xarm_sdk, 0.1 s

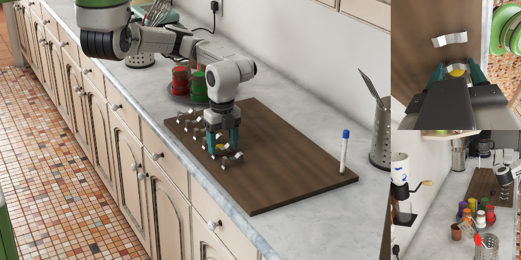R 603 -124 945, 0 0 -100, -100 -1 0, 59. Base. Camera -71 -1427 1824, 36 79 -49, 90 -43 -3
arm.set_servo_cartesian([602.6, -123.7, 944.9, 180.0, 0.0, -89.5])
arm.set_gripper_position(536)
base.move(0.0, 0.0, 0.0)

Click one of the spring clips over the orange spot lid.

arm.set_servo_cartesian([602.7, -123.6, 946.6, 180.0, 0.0, -89.6])
arm.set_gripper_position(444)
base.move(0.1, 0.1, 0.0)
